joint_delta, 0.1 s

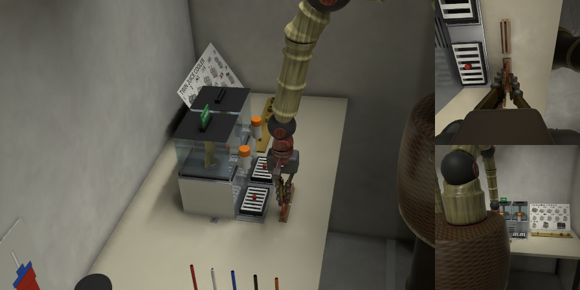R joints -41 42 45 81 -1 12 93, 414 333 70, 0 0 -100, -78 -63 0, 3. Torso joints 504. Base. Camera -530 1111 1164, 70 -41 -58, -57 -82 -10

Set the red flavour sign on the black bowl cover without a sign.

R506468493519502520493497 B500500500
